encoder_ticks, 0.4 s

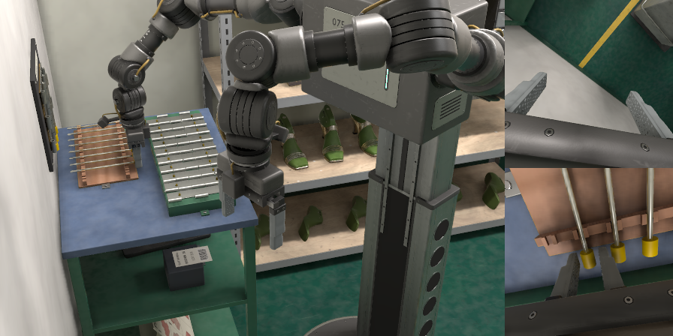R joints 45 78 -88 76 -47 1 -66, 319 -665 30, 0 0 -100, -44 -90 0, 27. L joints 121 14 -123 79 -72 34 151, 600 186 414, 0 0 -100, 0 100 0, 110. Torso joints 883. Base. Camera 1184 882 1105, -54 -64 -54, -75 66 -2
2565,2933,1044,2908,1514,2063,1303,27,3428,2207,646,2945,1231,2440,3771,110,883,0,0,2048

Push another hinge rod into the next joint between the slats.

2565,2933,1044,2907,1514,2064,1302,7,3428,2206,646,2944,1231,2440,3771,110,882,0,0,2048
